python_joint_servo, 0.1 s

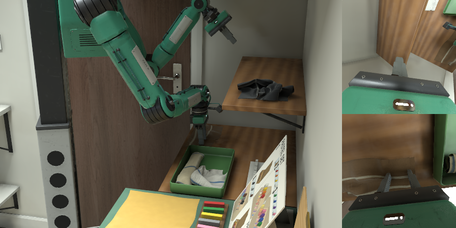R joints 27 3 -64 74 20 -83 81, 485 43 825, 9 -4 -99, -37 -93 0, 48. L joints 28 2 -14 118 12 -102 -86, 626 121 1234, 63 -24 -74, -70 23 -68, 0. Torso joints 883. Base. Camera 113 -1744 1629, 12 93 -35, 99 -13 -1
right.servo_j([0.475, 0.060, -1.116, 1.285, 0.349, -1.445, 1.405])
right.gripper.move(0.048)
left.servo_j([0.492, 0.034, -0.251, 2.064, 0.216, -1.775, -1.503])
left.gripper.move(0.000)
torso.move(0.883)
base.move(0.000, 0.000, 0.000)

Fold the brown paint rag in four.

right.servo_j([0.480, 0.071, -1.109, 1.318, 0.357, -1.473, 1.401])
left.gripper.move(0.004)
